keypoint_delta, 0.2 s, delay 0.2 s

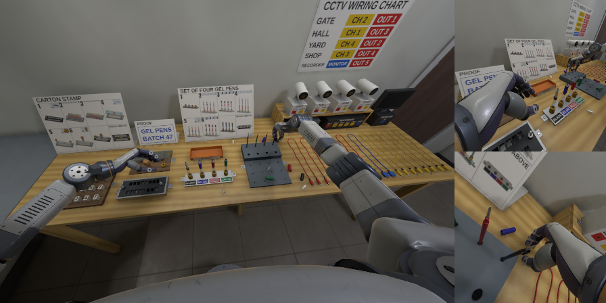R 293 620 650, 0 100 0, -25 0 97, 24, tips 15 27 124, 23 66 125, 6 67 125, -10 40 66, -21 39 60. L -297 500 371, 72 68 12, -14 30 -94, 24, tips 15 -27 124, 21 -66 126, 4 -66 126, -12 -67 122, -27 -69 109. Base. Head -7 49. Camera 654, 0 75 66, 100 0 0

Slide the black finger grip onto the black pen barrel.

R500506500501500501501500501t500500500i500500500m500501500r500500500l500500500 L500500500499501496500498504t500500500i500500500m500500500r500500500l500500500 B500500500
